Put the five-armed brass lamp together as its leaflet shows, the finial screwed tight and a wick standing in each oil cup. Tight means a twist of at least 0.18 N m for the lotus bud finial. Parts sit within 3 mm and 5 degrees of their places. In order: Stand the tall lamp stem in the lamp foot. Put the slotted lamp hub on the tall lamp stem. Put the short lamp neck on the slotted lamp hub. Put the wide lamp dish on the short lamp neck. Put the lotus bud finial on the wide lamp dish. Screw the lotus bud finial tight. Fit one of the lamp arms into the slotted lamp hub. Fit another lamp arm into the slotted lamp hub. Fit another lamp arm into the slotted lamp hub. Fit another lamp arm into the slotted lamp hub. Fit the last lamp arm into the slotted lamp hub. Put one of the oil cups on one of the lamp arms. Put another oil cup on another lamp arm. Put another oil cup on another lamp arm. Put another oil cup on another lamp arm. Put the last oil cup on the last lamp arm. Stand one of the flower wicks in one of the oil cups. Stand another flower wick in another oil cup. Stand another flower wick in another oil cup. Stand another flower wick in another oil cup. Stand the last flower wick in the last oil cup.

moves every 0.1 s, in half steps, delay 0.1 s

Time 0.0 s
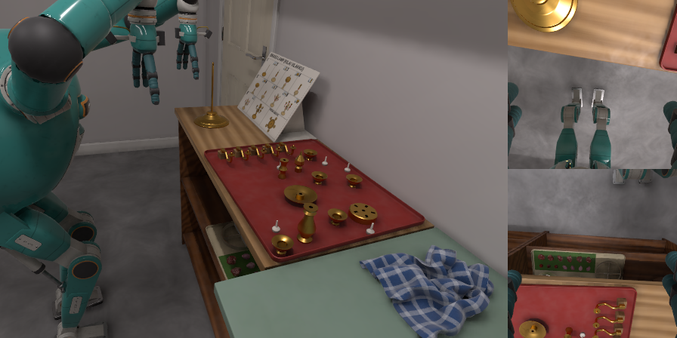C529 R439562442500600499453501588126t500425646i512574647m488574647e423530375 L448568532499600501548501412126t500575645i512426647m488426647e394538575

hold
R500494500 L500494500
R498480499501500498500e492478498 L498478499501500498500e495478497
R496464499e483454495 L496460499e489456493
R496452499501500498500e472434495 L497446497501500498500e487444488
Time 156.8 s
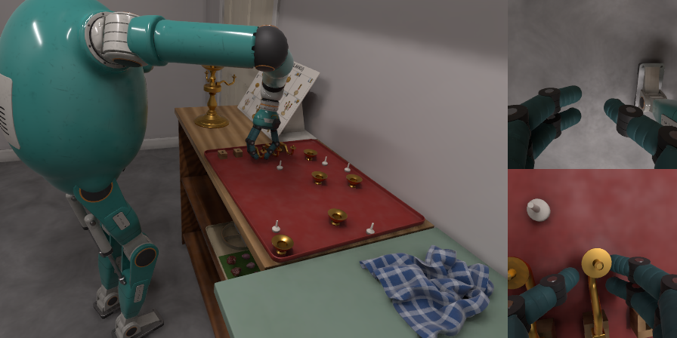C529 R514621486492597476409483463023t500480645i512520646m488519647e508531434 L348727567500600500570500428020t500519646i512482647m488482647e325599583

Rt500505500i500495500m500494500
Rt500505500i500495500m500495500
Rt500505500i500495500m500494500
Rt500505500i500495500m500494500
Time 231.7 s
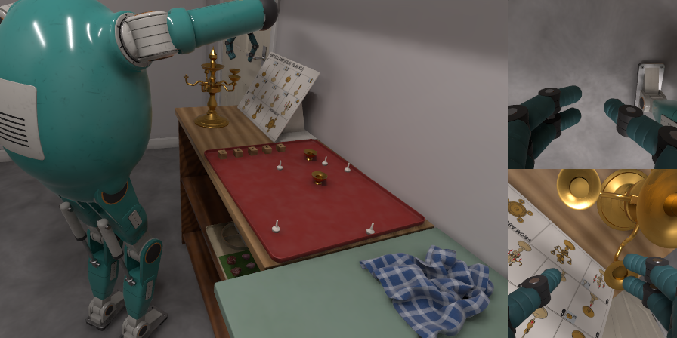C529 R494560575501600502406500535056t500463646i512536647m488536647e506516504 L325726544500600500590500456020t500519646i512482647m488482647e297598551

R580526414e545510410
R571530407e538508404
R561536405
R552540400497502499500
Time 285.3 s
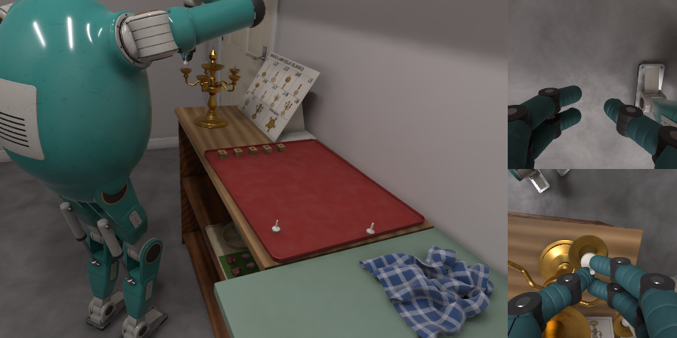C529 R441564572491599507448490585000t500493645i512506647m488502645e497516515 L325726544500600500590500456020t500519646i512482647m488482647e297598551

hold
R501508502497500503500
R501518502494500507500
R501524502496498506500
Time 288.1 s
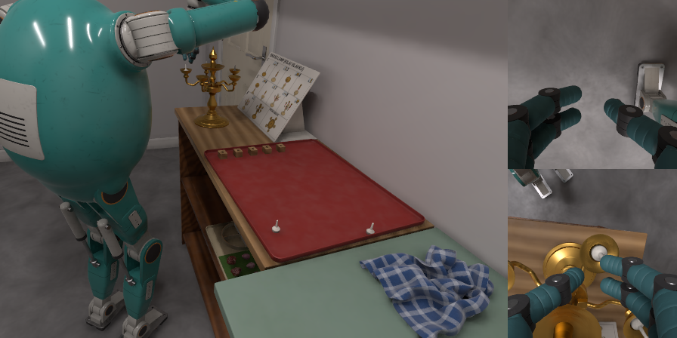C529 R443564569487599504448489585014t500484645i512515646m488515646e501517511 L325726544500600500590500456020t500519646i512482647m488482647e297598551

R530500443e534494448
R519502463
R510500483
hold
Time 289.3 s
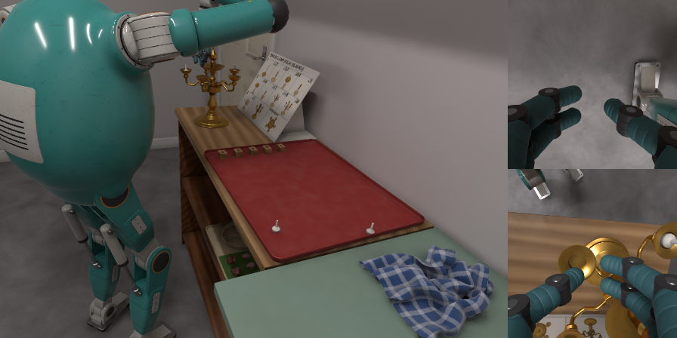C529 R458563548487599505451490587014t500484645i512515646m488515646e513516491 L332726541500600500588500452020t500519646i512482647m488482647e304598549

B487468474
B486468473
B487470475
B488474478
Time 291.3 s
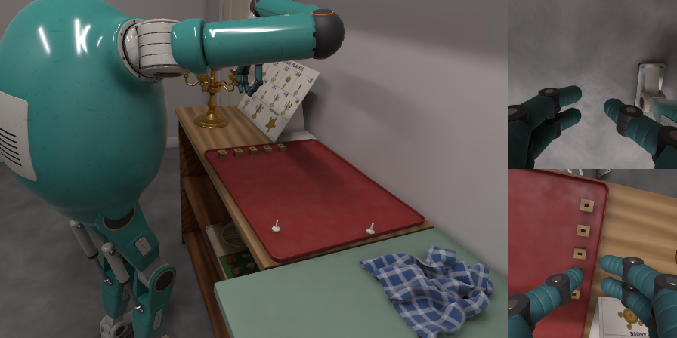C529 R501573495489599503439491579015t500483645i512516646m488515646e535520426 L356726528500600500581500441020t500519646i512482647m488482647e330598539

R577538410499470496500
R576538408499470496500m500501500
R575536411498470494500
R575536411498468494500
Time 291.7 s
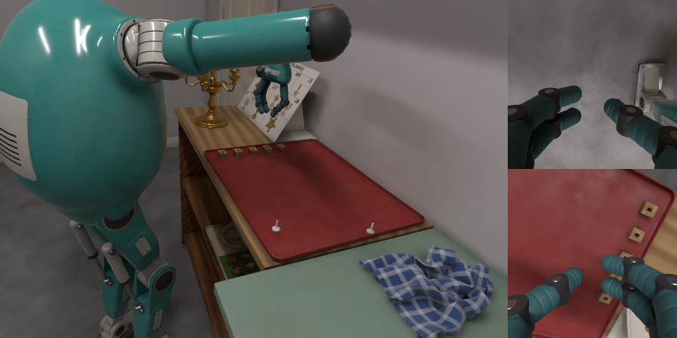C529 R518581474491600501423493563016t500483645i512516646m488516646e531518402 L356726528500600500581500441020t500519646i512482647m488482647e330598539

R575538411499468496500
R575538411499470496500t500499500i500501500m500501500
R577536410499470496500
R577536410501470494500
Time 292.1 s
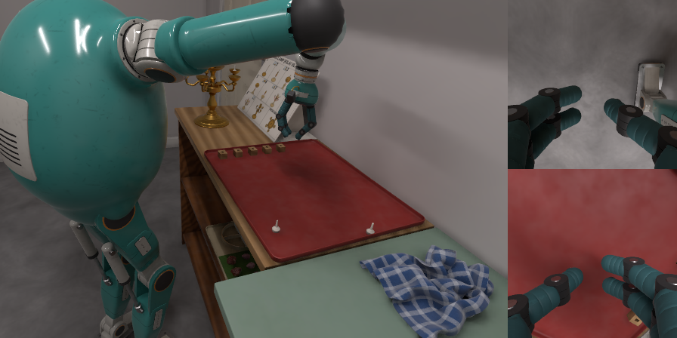C529 R535590454494600499410495544017t500483645i512516646m488517646e523512386 L356726528500600500581500441020t500519646i512482647m488482647e330598539

R575536411501470494500
R574536409499470496500t500499500
R576538408501470494500
R577538410501468494500
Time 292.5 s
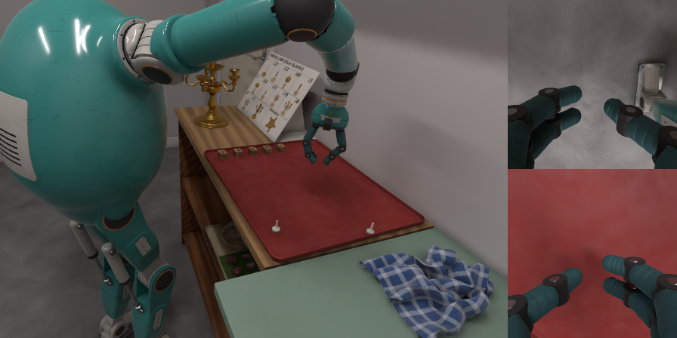C529 R552598434496600499403497522018t500482645i512517646m488517646e516508379 L356726528500600500581500441020t500519646i512482647m488482647e330598539

R575536411502470496500
R575536411502470496500i500501500m500501500
R572536413499470496500
R566532419499472496500
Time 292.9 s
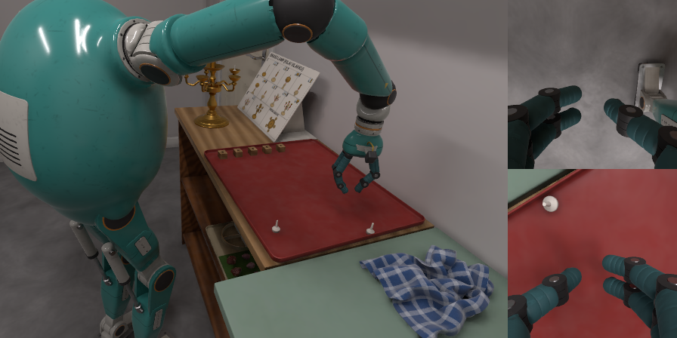C529 R569606414498600500400498499019t500481645i512517646m488517646e516508378 L356726528500600500581500441020t500519646i512482647m488482647e330598539

R551524439501480497500
R531516460501486497500
R515508483
R504502495
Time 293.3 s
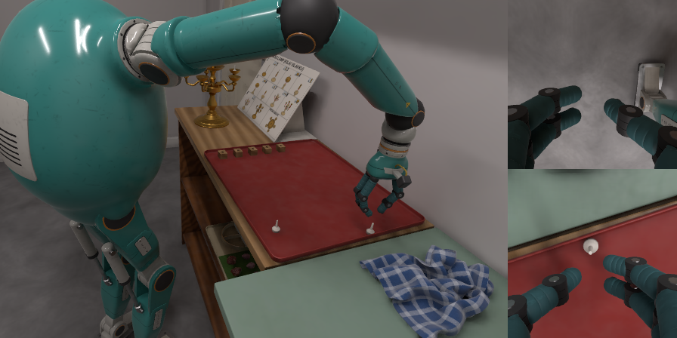C529 R578611403500600501401500486020t500481645i512518646m488518646e519512380 L356726528500600500581500441020t500519646i512482647m488482647e330598539

hold
hold
R500518500
R500538500
R500544500
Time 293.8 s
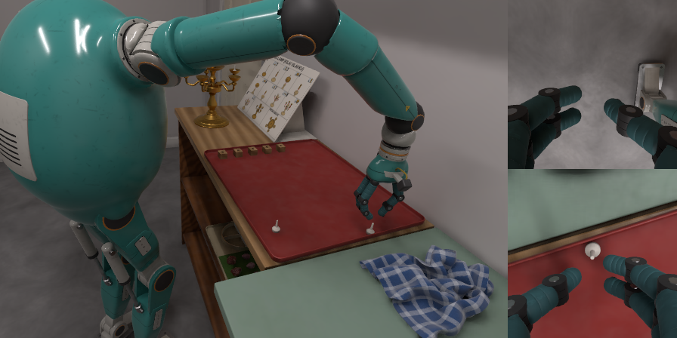C529 R578614402500600500401500486020t500481645i512518646m488518646e519513380 L356726528500600500581500441020t500519646i512482647m488482647e330598539

R500538500
R500524500
hold
hold
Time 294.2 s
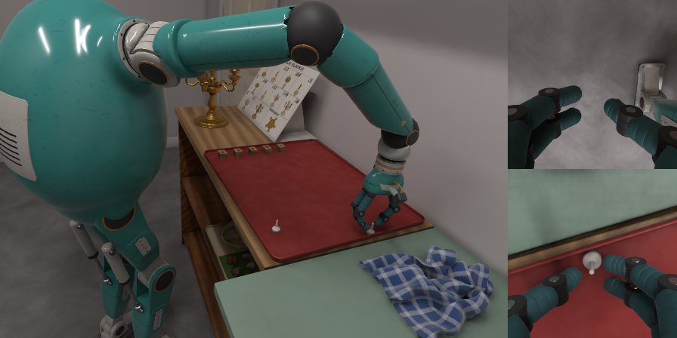C529 R578621402500600500401500486020t500481645i512518646m488518646e522517382 L356726528500600500581500441020t500519646i512482647m488482647e330598539

Rt500504500i500496500m500496500
Rm500495500
Rt500504500i500495500
Rt500504500i500495500m500495500
Rt500504500i500495500m500495500
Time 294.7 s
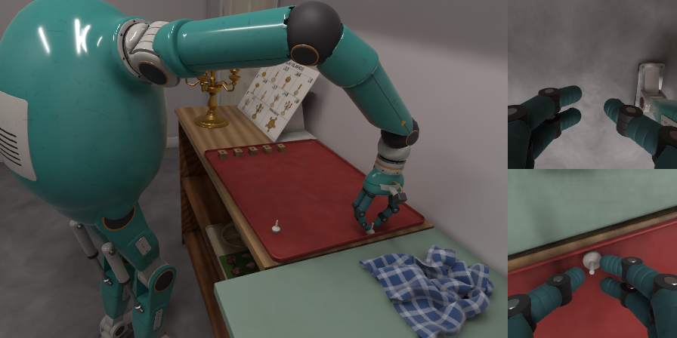C529 R578621402500600500401500486012t500485645i512514646m488514646e522517382 L356726528500600500581500441020t500519646i512482647m488482647e330598539

Rt500504500i500495500m500495500
Rt500504500i500495500m500495500
Rt500504500i500495500m500495500
R500498500t500504500i500496500m500496500
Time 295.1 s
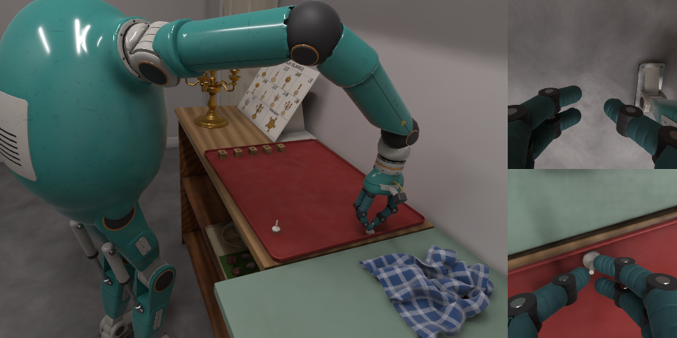C529 R578621402500600500401500486002t500490645i512508647m488508647e522517382 L356726528500600500581500441020t500519646i512482647m488482647e330598539

R500486500t500501500i500499500m500499500
R500472500t500503498i500497498m500498499
R499468498t500506497i500494497m500496498
R498472501t500507496i500493496m500495497
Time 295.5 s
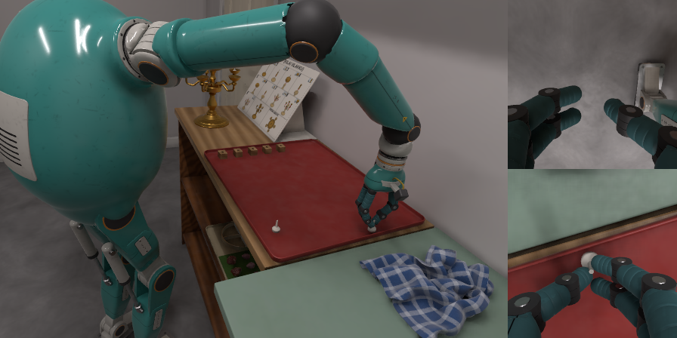C529 R578617402500600500401500486000t500492645i512507647m488505646e521515381 L356726528500600500581500441020t500519646i512482647m488482647e330598539

R498484501t500507497i500493497
R500494500i500493497
Rm500497499
hold
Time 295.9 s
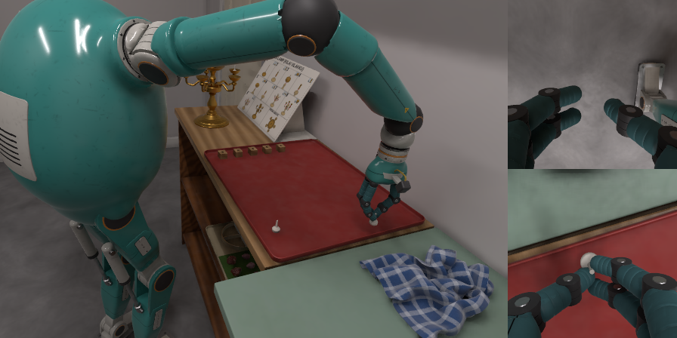C529 R578613402500600500401500486000t500494644i512506646m488503645e520513380 L356726528500600500581500441020t500519646i512482647m488482647e330598539

R499500503
R491494518500504500500
R480488538498508501500
R463478563498514501500
R450470584499520503500
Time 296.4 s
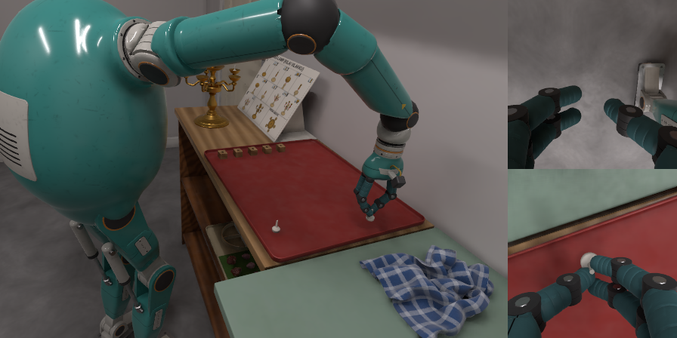C529 R576612406500600500401500489000t500494644i512506646m488503645e519512380 L356726528500600500581500441020t500519646i512482647m488482647e330598539

R445466594499522503500
R444466600499522503500
R443466601499524503500
R441466602499524506500
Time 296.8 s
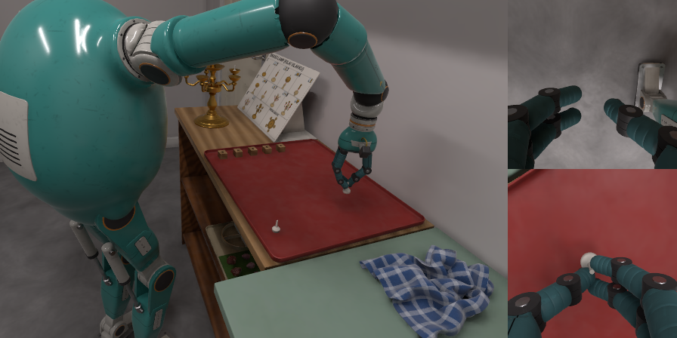C529 R564605426499600499400499504000t500494644i512506646m488503645e518510380 L356726528500600500581500441020t500519646i512482647m488482647e330598539

R443466601499524506500
R443466601499524503500
R443464601499524503500e530516545
R443464601501522504500e533518553
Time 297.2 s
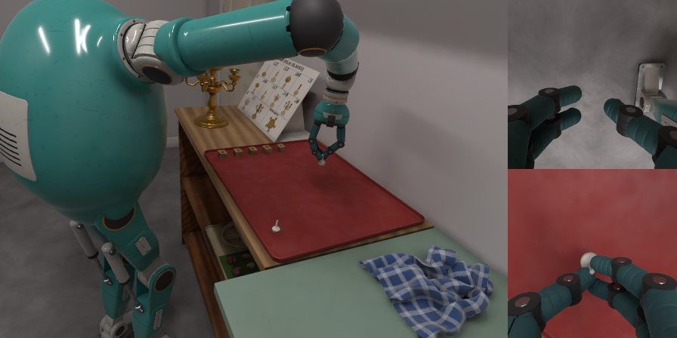C529 R552597449497600498403498522000t500494644i512506646m488503645e523514386 L356726528500600500581500441020t500519646i512482647m488482647e330598539

R440462608501524504500e534522561
R441466602499524506500
R443462601498524504500
R441468599498524504500
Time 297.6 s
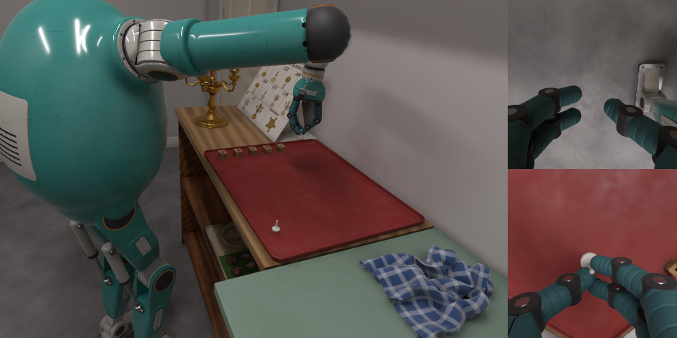C529 R539589471495600498408496539000t500494644i512506646m488503645e530519399 L356726528500600500581500441020t500519646i512482647m488482647e330598539

R444466600501524504500
R443464601501524504500
R443464601501522504500e506500599
R443464598501522504500
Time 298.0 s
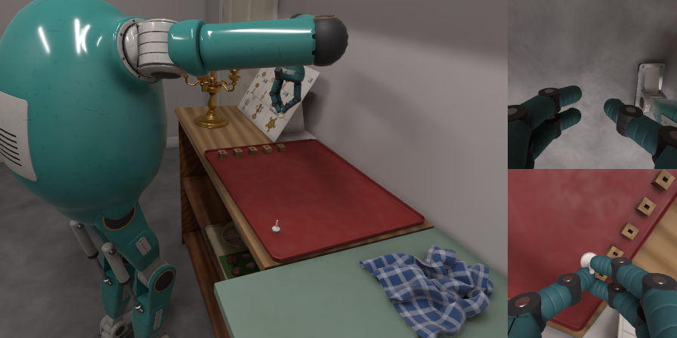C529 R526581494493600498417495555000t500494644i512506646m488503645e535523420 L356726528500600500581500441020t500519646i512482647m488482647e330598539

R443464598499524503500
R443464601501524502500t500504499m500498499
R443466601502522503500t500501500i500495498m500500501
R444466600501522504500m500501500
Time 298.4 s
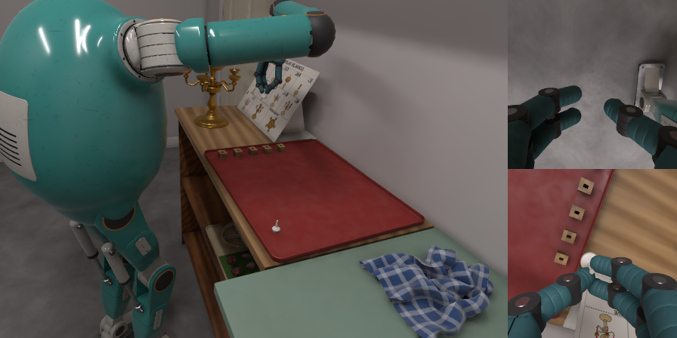C529 R513573516491600500428493569000t500494644i512506646m488503645e533522443 L356726528500600500581500441020t500519646i512482647m488482647e330598539

R443464598499524503500i500496498e458480598
R443464598501524502500e448476595
R444464600502522503500t500503499i500495498m500499500e441480592
R445468597502522503500t500504498i500494498m500498499
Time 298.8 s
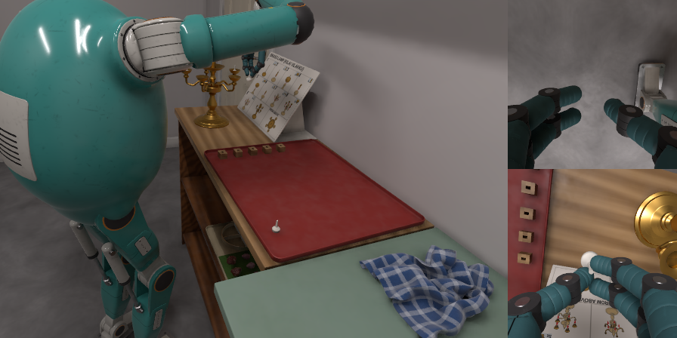C529 R501565538489599501442492581000t500493645i512506646m488504645e524518465 L356726528500600500581500441020t500519646i512482647m488482647e330598539

R452480583501520502500m500497499
R462490566503516501500t500505498i500493497
R478512539503510501500t500506498i500492497m500496499
R492528517501506502500t500504498i500493497m500498499
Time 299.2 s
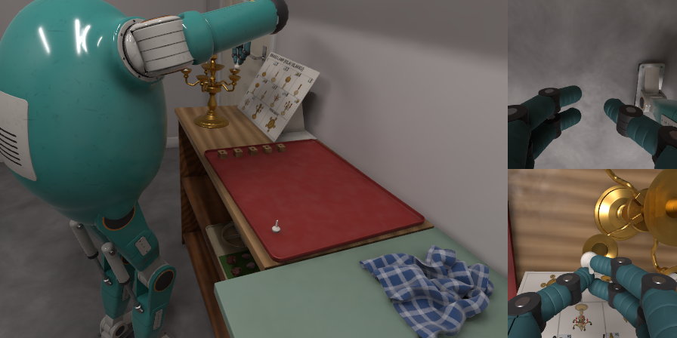C529 R490560557488599504454491589000t500493645i512506646m488503645e510516482 L356726528500600500581500441020t500519646i512482647m488482647e330598539

R499522506i500494497
Rt500501499i500496498m500501500
R500500500502500499500
hold
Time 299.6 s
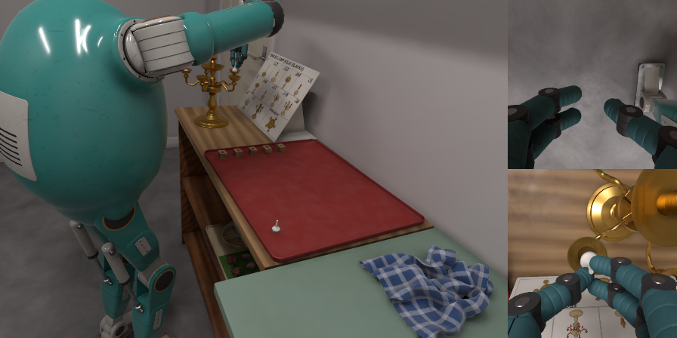C529 R489564559487599504457490590000t500493645i512506646m488503645e509518484 L356726528500600500581500441020t500519646i512482647m488482647e330598539

R502502499
R502512499496500498500
R501522502495500496500
R499528503495500496500
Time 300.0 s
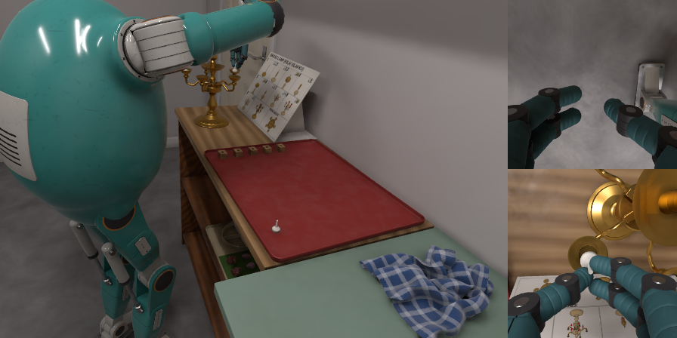C529 R489565559488599504457491590000t500492645i512506646m488503645e509519484 L356726528500600500581500441020t500519646i512482647m488482647e330598539

R500526500
R500522500
R502516499
hold
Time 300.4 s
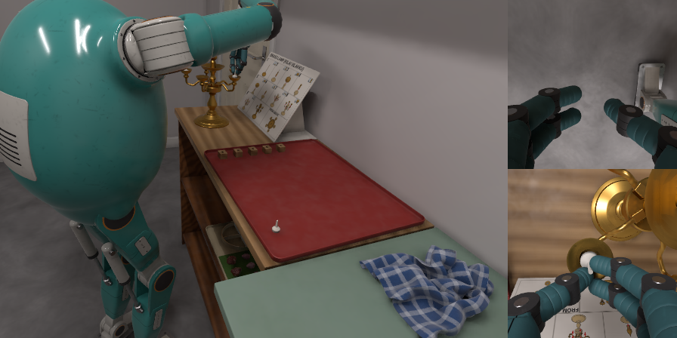C529 R489570559490599502457494590000t500492645i512506646m488503645e508521485 L356726528500600500581500441020t500519646i512482647m488482647e330598539

R500502500
hold
hold
hold
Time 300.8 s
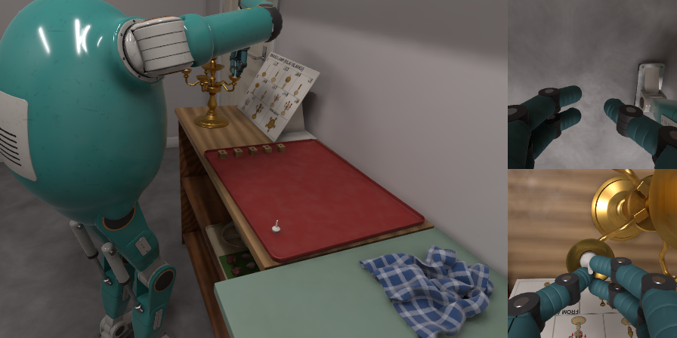C529 R489571559490599502457494590000t500492645i512506646m488503645e508522485 L356726528500600500581500441020t500519646i512482647m488482647e330598539

hold
R500502500
hold
R498502501
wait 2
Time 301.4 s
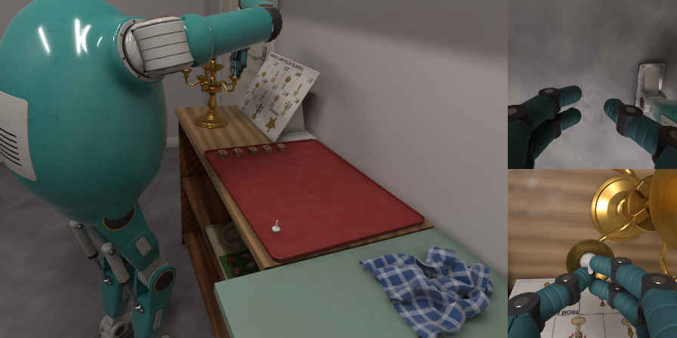C529 R489572559490599502457494590000t500492645i512506646m488503645e508522485 L356726528500600500581500441020t500519646i512482647m488482647e330598539

hold
Rt500501500i500498500
Rt500500501i500499500
Rt500498500i500501500m500502500
Rt500497499i500503499m500503500
Rt500496499i500504499m500505500
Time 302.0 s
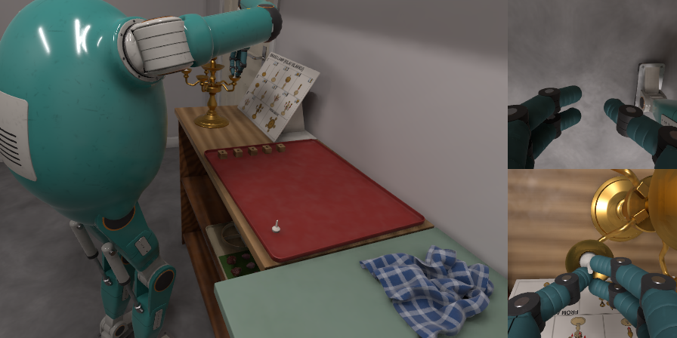C529 R489572559490599502457494590000t500491645i512506647m488504645e508522485 L356726528500600500581500441020t500519646i512482647m488482647e330598539

Rt500493500i500508500m500508500
Rt500495501m500508501
hold
R502488499m500504501
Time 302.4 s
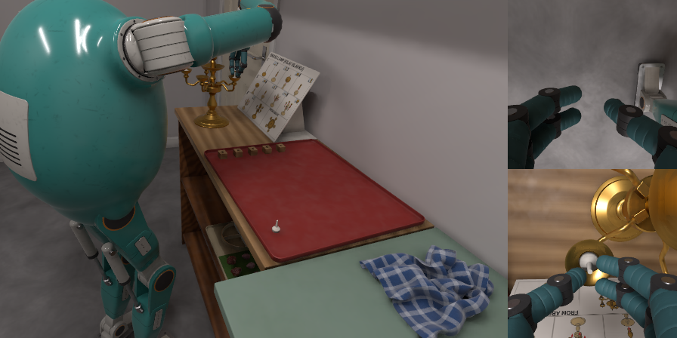C529 R489572559490599502457494590010t500485645i512513646m488511645e508522485 L356726528500600500581500441020t500519646i512482647m488482647e330598539

R506468498
R510462486e508474487
R515474466
R525496440t500499500
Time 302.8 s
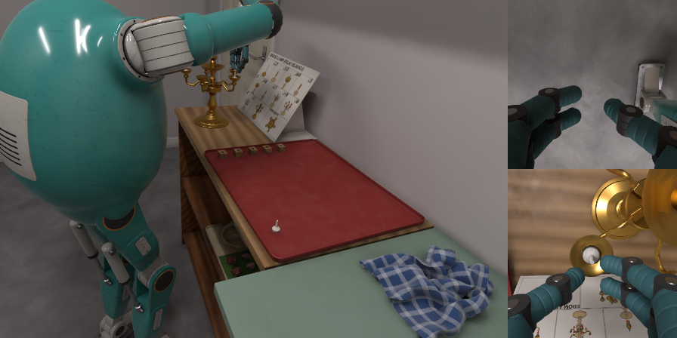C529 R490566558490599502457494590014t500484645i512515646m488515646e509519484 L356726528500600500581500441020t500519646i512482647m488482647e330598539

R537518415499502498500
R543530399501504497500
R543532392499504498500e565508396
R543534392499502498500i500501500m500501500e552506395
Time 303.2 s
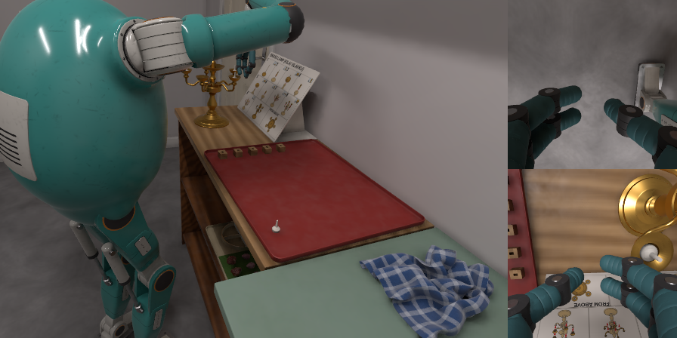C529 R497569541492600503458494591014t500484645i512515646m488515646e523520467 L356726528500600500581500441020t500519646i512482647m488482647e330598539

R543534392499502498500e544508393
R543534392497502499500e535506390
R545536391497502499500
R543532392499502498500t500499500m500501500
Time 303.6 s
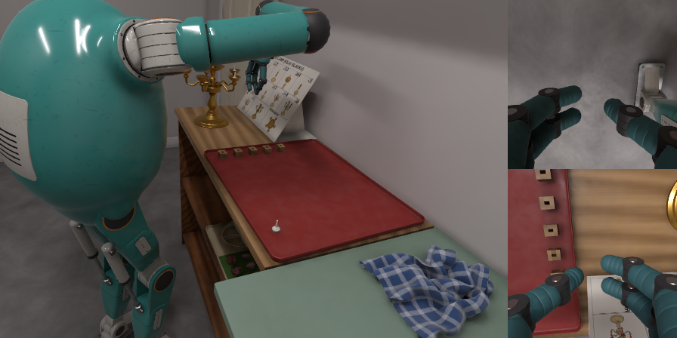C529 R507577516493600502460495591015t500483645i512516646m488515646e533521443 L356726528500600500581500441020t500519646i512482647m488482647e330598539

R540534391498504497500
R537534391
R534536388499502498500
R528536387499502498500i500501500
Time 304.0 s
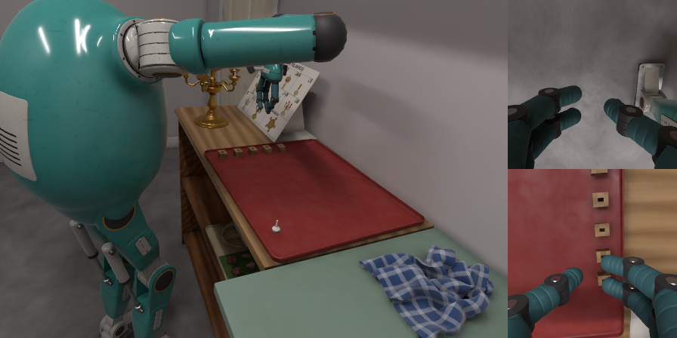C529 R516584492494600502462496592017t500483645i512516646m488516646e535521417 L356726528500600500581500441020t500519646i512482647m488482647e330598539

R522534386498502497500
R514534385498502497500
R509534383499504498500
R506534383499504498500t500499500m500501500
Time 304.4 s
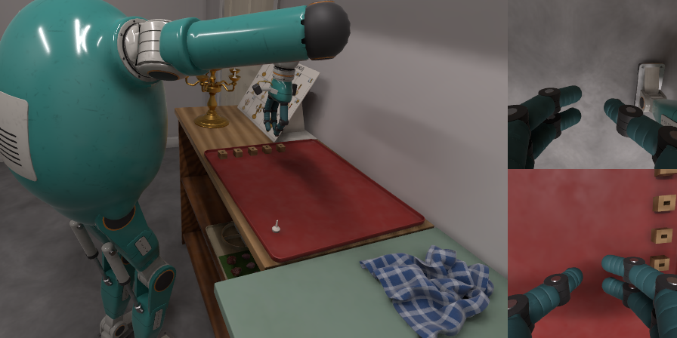C529 R521592467496600502463497593017t500483645i512517646m488516646e527516393 L356726528500600500581500441020t500519646i512482647m488482647e330598539

R504534384498502497500
R502534385498502497500
R503534382e428458443
R503534382499502498500i500501500e429462451
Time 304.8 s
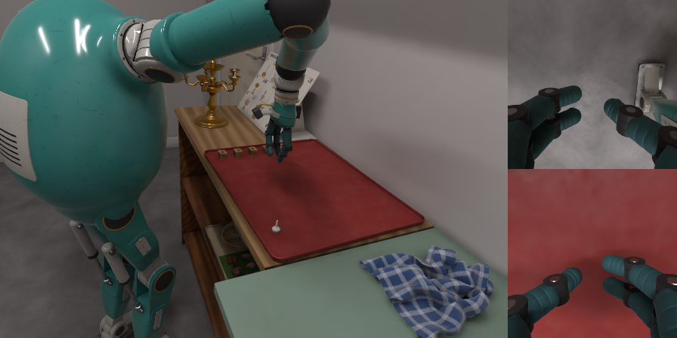C529 R522600441498600501465498594018t500482645i512517646m488517646e512505375 L356726528500600500581500441020t500519646i512482647m488482647e330598539

R503532382499504498500e433462465
R504532384498504497500e441466477
R505532388
R501528405t500499500m500501500
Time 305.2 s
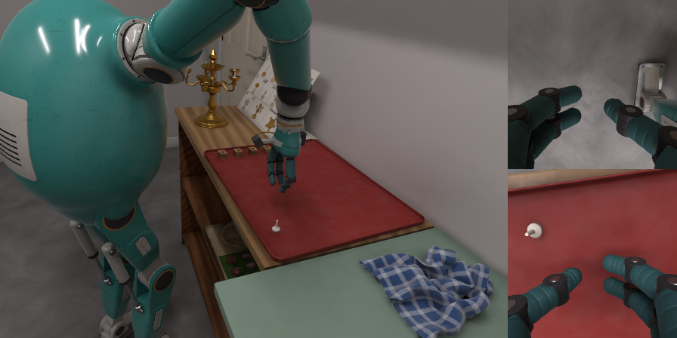C529 R523607415499600501467499595019t500482645i512517646m488517646e497496367 L356726528500600500581500441020t500519646i512482647m488482647e330598539

R503518433499502498500
R502510460
R502504484
hold
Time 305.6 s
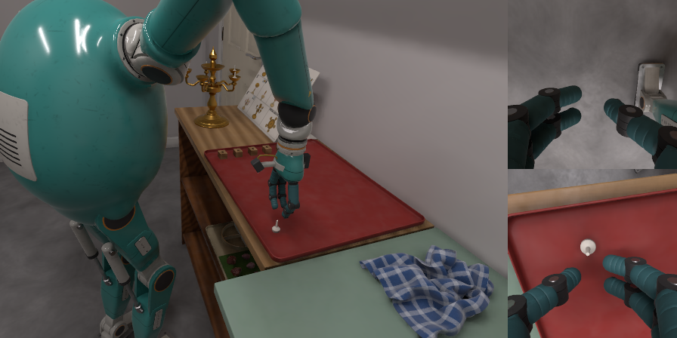C529 R523612399500600501468499595020t500481645i512518646m488518646e492493365 L356726528500600500581500441020t500519646i512482647m488482647e330598539

hold
hold
hold
R498498501
hold
